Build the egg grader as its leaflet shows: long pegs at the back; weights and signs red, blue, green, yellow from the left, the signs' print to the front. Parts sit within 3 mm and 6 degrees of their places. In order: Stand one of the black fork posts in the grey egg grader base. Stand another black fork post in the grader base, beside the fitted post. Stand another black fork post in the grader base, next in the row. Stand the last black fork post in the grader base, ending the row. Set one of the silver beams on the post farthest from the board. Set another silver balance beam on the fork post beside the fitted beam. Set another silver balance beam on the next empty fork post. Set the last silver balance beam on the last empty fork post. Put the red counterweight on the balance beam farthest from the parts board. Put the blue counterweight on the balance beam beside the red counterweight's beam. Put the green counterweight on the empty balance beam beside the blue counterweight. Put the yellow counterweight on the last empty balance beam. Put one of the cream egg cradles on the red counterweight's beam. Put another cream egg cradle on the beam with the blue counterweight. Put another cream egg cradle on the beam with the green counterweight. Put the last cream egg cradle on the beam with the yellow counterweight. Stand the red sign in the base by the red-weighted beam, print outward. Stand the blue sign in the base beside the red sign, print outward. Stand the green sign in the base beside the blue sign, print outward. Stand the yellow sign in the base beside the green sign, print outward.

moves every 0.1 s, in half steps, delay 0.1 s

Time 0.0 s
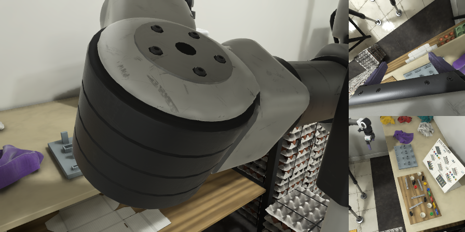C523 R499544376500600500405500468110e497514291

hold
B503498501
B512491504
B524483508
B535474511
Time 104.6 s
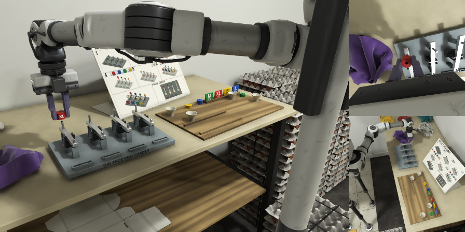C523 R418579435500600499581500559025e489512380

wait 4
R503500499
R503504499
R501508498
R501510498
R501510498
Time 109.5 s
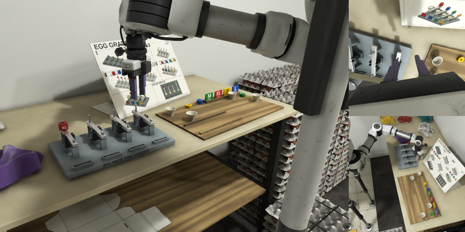C523 R470577481500600499540500592042e489503394

R584504576501474498500
R586504577501474498500
R586504577500474500500
R588504578500476500500
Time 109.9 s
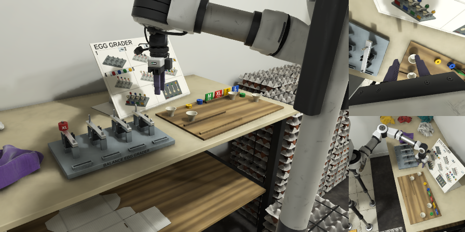C523 R488578496501600500522500598042e490502408

R586504577500476500500
R586504577500474500500
R584504576500474500500
R580506572502474501500
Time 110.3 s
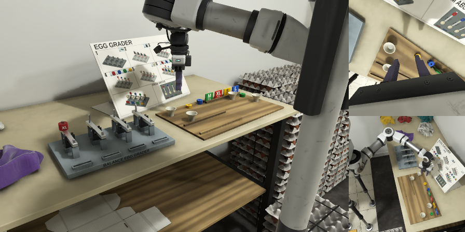C523 R505579512500600499504501600042e495502425

R574510565502474501500
R563516556500478500500
R552522545500484500500
R535530530
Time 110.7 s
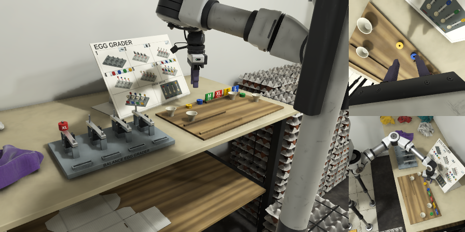C523 R521581526500600500487500599042e502503440

R522532520
R509530508
R503522503
hold
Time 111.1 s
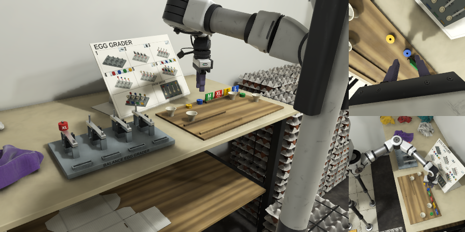C523 R526587531500600500483500599042e505507446

hold
hold
R500500500
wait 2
R500512500
R502524501
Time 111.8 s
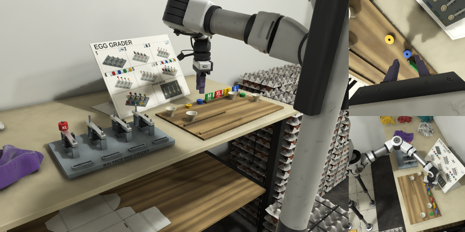C523 R526589531500600500484500599042e505507446

R502536501
R502540501
R500542500
R502540501
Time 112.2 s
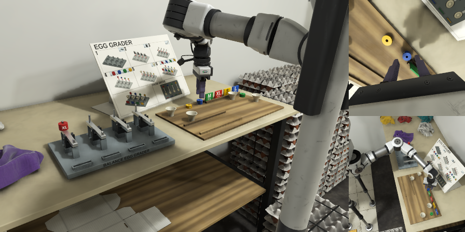C523 R526595531500600500484500599042e505511447

R500532500
R500524500
R500512500
hold
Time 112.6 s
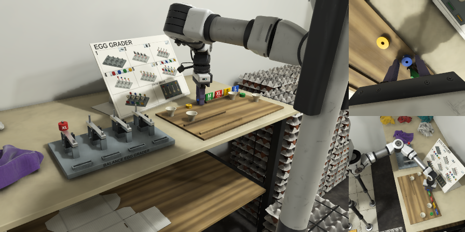C523 R526602531500600500484500599042e505514448

hold
R500500500500500500476
hold
hold
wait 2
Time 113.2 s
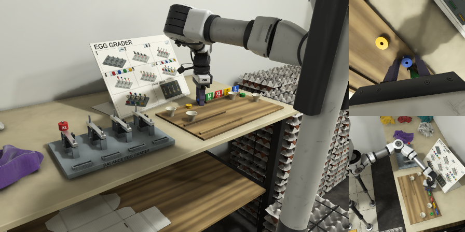C523 R526602531500600500484500599038e505515448

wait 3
R500500500500500500492
hold
hold
R498478499
R493458495
R474442475500506500500e478476464
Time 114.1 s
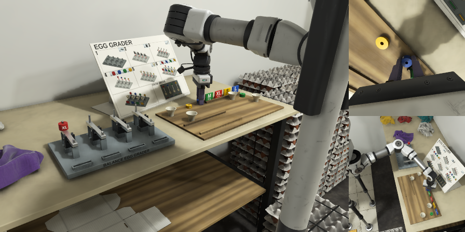C523 R526601531500600500484500599025e505514448

R451446452500514500500e467472442
R428454436501524498500
R418466427501530498500
R414474421500532500500
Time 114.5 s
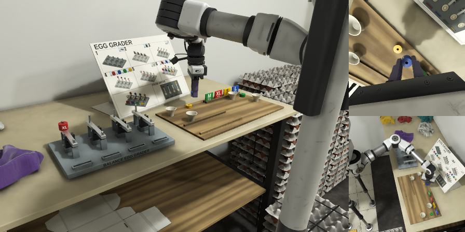C523 R517590523500600500493500600025e499508437

R413478420498532499500
R413480420498530499500
R413480420500530500500
R414480421500530500500
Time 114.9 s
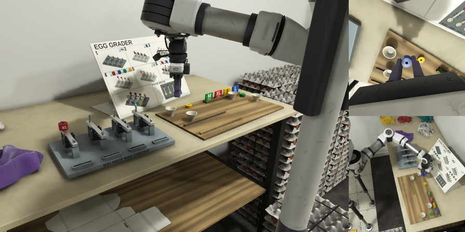C523 R500586507501600500515500599025e492505419

R414480421500530500500
R412480422500530500500
R413480420500530500500
R413480420500530500500
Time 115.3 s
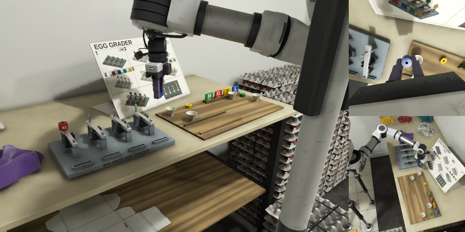C523 R482582491501600500535499593025e490503403

R413480420499530502500
R412478422499530502500
R412478422500530500500
R414480421500530500500
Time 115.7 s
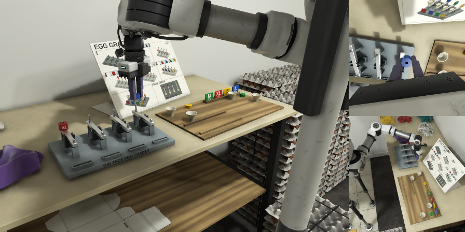C523 R465577474500600500554500584025e489503389

R414482421498530499500
R417484425499532502500
R421488431500530500500
R434496441500526500500
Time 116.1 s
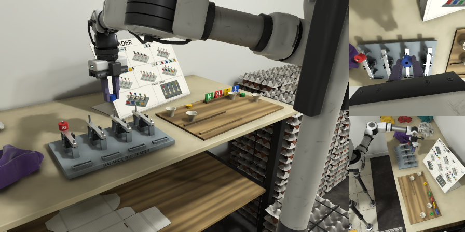C523 R447574458501600500571500570025e490504380

R448504453500520500500
R464518467499512502500
R474528475
R486528487
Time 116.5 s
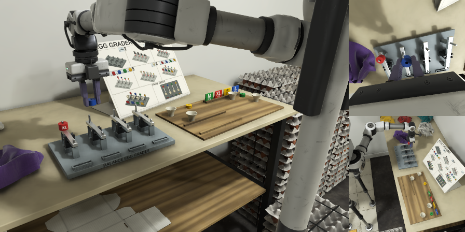C523 R436574448501600500580499559025e490506377

R495522496
hold
R502504501
hold
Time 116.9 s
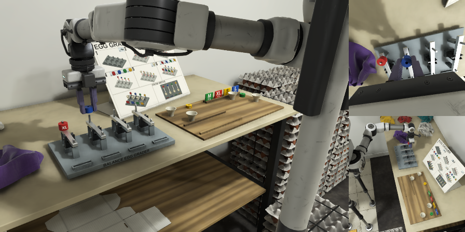C523 R435579447501600499581500559025e490509377

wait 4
R500502500
R498504499
R498508499
R500510500
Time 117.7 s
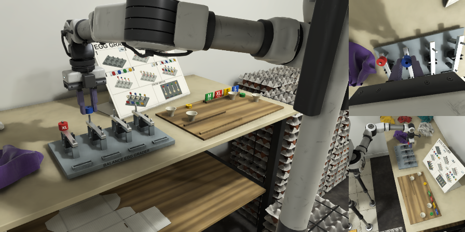C523 R434579447501600499581500559025e490509377

R502510501
R500510500
R500510500
R500510500
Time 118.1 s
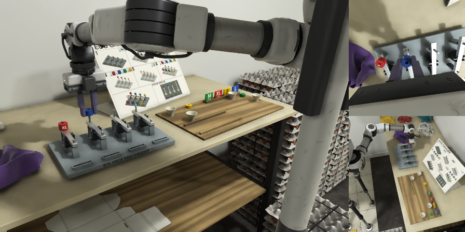C523 R434581447501600499581500559025e490510377

R502510501
R500510500
R500510500
R500510500
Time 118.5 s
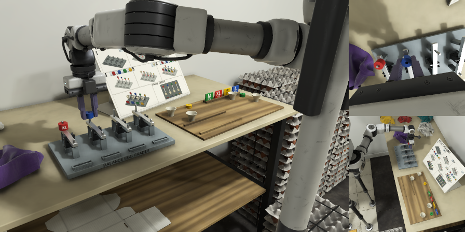C523 R435584447501600499581500559025e490511377

R500510500
R500510500
R500510500
R500512500
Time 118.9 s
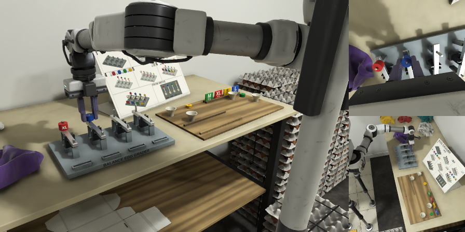C523 R434586447501600499581500559025e489512377

R500510500
hold
hold
hold
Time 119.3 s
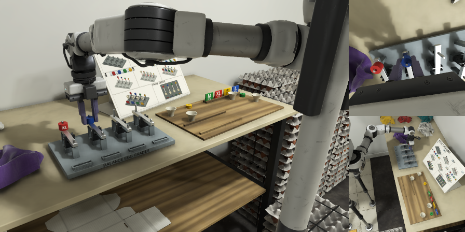C523 R434588447501600499581500559025e489513377

R501500498500500500511
hold
hold
hold
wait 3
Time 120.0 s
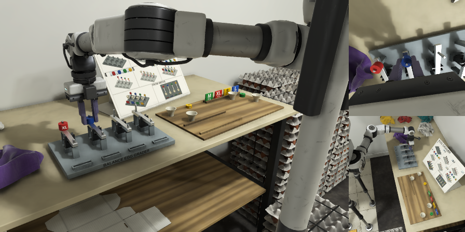C523 R435588446501600499581500559025e489513377

hold
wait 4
R500480500
R503458503500500500506
R522442519
